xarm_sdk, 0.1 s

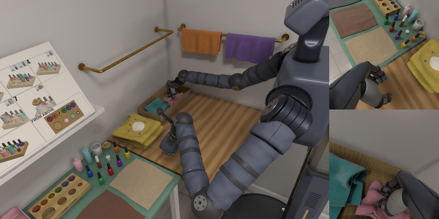R 733 -316 32, 5 8 -100, 90 -44 1, 9, tips 15 27 125, 21 51 126, 5 50 126, -12 47 121, -28 49 109. L 494 158 132, 29 -67 -68, -31 -74 60, 32, tips 15 -23 124, 21 -70 125, 4 -70 125, -13 -70 122, -28 -73 109. Base. Camera 95 819 858, 43 -70 -58, -88 -47 -8
right.set_servo_cartesian([732.6, -315.8, 31.9, 179.4, -5.1, 63.8])
right.set_gripper_position(82)
right.move_thumb(15.3, 26.5, 124.6)
right.move_index(21.3, 51.1, 125.9)
right.move_middle(5.0, 50.4, 126.4)
right.move_ring(-12.5, 46.9, 121.5)
right.move_little(-27.9, 49.2, 109.2)
left.set_servo_cartesian([494.3, 157.8, 132.1, 138.8, -25.1, -2.3])
left.set_gripper_position(286)
left.move_thumb(15.2, -23.0, 124.3)
left.move_index(20.6, -70.4, 125.1)
left.move_middle(4.2, -70.2, 125.2)
left.move_ring(-12.7, -70.4, 122.0)
left.move_little(-27.6, -73.1, 109.0)
base.move(0.0, 0.0, 0.0)

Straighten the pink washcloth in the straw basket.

right.set_servo_cartesian([731.7, -316.8, 27.8, 179.8, -4.9, 63.6])
right.set_gripper_position(0)
right.move_thumb(21.3, 74.4, 101.6)
right.move_index(18.1, 24.4, 111.9)
right.move_middle(5.1, 34.9, 118.3)
right.move_ring(-11.3, 41.9, 118.8)
left.set_servo_cartesian([495.4, 157.3, 131.5, 138.8, -25.0, -2.4])
left.move_thumb(15.1, -22.6, 124.3)
left.move_index(20.7, -70.5, 124.8)
left.move_middle(4.2, -70.1, 125.2)
left.move_little(-27.5, -73.1, 109.0)
